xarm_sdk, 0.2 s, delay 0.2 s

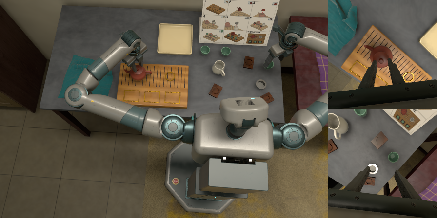R 504 -250 972, 0 0 -100, 50 -86 0, 80. L 442 451 939, 0 0 -100, 77 -64 0, 35. Base. Camera -226 232 2264, 32 4 -95, 8 -100 -2
right.set_servo_cartesian([503.5, -250.0, 972.1, 180.0, 0.1, 30.2])
right.set_gripper_position(531)
left.set_servo_cartesian([441.9, 450.8, 938.6, 179.8, 0.0, 50.1])
left.set_gripper_position(232)
base.move(0.0, 0.0, 0.0)

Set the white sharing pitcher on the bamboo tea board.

right.set_servo_cartesian([503.8, -250.3, 971.9, 180.0, 0.1, 30.2])
left.set_servo_cartesian([458.6, 357.5, 950.0, 179.8, 0.0, 46.4])
base.move(0.1, -0.1, 0.0)
